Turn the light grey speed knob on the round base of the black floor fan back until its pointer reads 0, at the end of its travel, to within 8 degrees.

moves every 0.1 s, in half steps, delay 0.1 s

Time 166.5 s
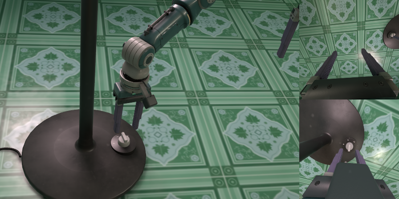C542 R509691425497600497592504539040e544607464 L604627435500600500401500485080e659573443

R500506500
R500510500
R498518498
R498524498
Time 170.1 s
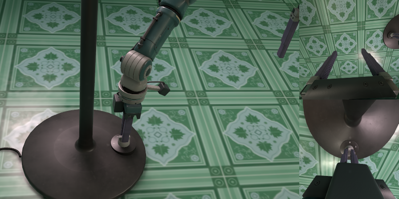C542 R509700425497600497477502597009e534603461 L604627435500600500401500485080e659573443

hold
hold
hold
hold
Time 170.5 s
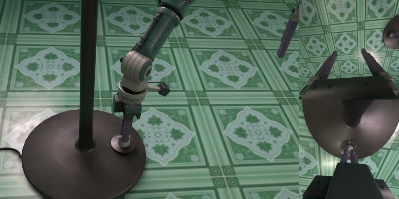C542 R509700425497600498479501598009e534603461 L604627435500600500401500485080e659573443

hold
hold
R500500498500500500509
hold
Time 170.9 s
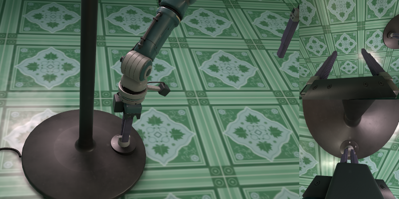C542 R509700425497600498479501598009e534603461 L604627435500600500401500485080e659573443

hold
hold
R500500500
hold
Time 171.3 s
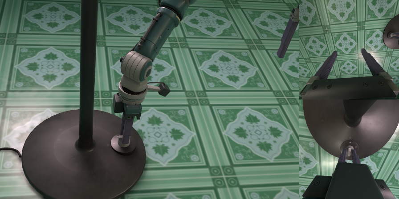C542 R509700424497600498479501598018e534603460 L604627435500600500401500485080e659573443

R500494502500500500522
R500480502
R502462502500500500540
R506444502500500498540
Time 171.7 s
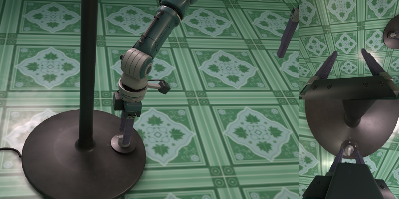C542 R509697425496600498479501598040e535604463 L604627435500600500401500485080e659573443

R510432504500500498535
R514430504
R514438504
R512454504
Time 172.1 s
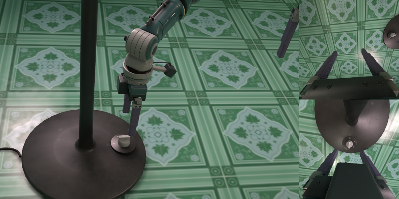C542 R511683425497600498479502598076e539608472 L604627435500600500401500485080e659573443

R508472502
R504488502
hold
hold
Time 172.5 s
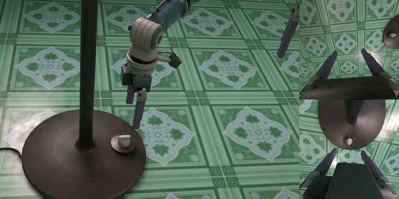C542 R512678426497600498479502598080e541609475 L604627435500600500401500485080e659573443

hold
hold
hold
hold
